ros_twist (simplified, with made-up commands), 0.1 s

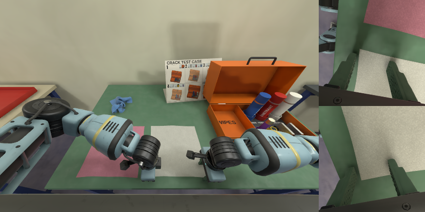R 286 -193 18, 1 1 -100, 100 1 1, 52. L 287 39 18, 0 1 -100, 100 -1 0, 50. Base. Head 0 44. Camera 148 0 550, 72 0 -70, 0 -100 0

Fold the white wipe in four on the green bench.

right_twist: {linear: {x: 0.002, y: 0.004, z: -0.020}, angular: {x: 0.00, y: 0.00, z: 0.00}}
right_gripper: {position: 0.052}
left_twist: {linear: {x: 0.000, y: 0.000, z: -0.022}, angular: {x: 0.00, y: 0.00, z: 0.00}}
left_gripper: {position: 0.050}
cmd_vel: {linear: {x: 0.000, y: 0.000}, angular: {z: 0.00}}
head: {pan: 0.00, tilt: 0.00}
